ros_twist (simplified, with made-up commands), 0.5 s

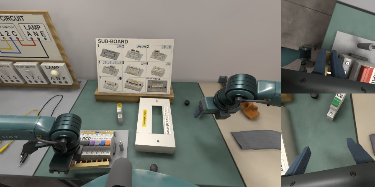R 395 -321 123, 30 -8 -95, -14 -99 4, 80. L 296 226 57, -8 35 -94, 99 -6 -10, 11. Base. Head -7 43. Camera 112 -10 540, 73 -9 -68, -13 -99 0

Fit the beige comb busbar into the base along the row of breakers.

right_twist: {linear: {x: 0.000, y: 0.000, z: 0.000}, angular: {x: 0.00, y: 0.00, z: 0.00}}
right_gripper: {position: 0.080}
left_twist: {linear: {x: 0.004, y: -0.002, z: -0.011}, angular: {x: 0.00, y: 0.00, z: 0.02}}
left_gripper: {position: 0.000}
cmd_vel: {linear: {x: 0.000, y: 0.000}, angular: {z: 0.000}}
head: {pan: 0.00, tilt: 0.00}
